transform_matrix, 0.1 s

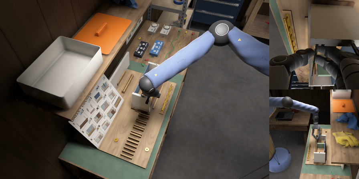R 892 -303 192, 10 -48 -87, 99 9 6, 0, tips 0 -11 177, 15 11 178, -15 12 178. Base. Camera 615 493 1332, 28 -54 -79, -89 -45 -1
matrix: -0.050 0.994 0.095 0.892 0.873 0.090 -0.480 -0.303 -0.486 0.059 -0.872 0.192; gripper: 0.000; thumb: 0.000 -0.011 0.177; index: 0.015 0.011 0.178; middle: -0.015 0.012 0.178
base: 0.000 0.000 0.000

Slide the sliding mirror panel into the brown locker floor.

matrix: -0.050 0.994 0.095 0.892 0.872 0.090 -0.481 -0.304 -0.487 0.059 -0.872 0.192; gripper: 0.004; thumb: 0.000 -0.014 0.176; index: 0.015 0.014 0.178; middle: -0.015 0.014 0.178
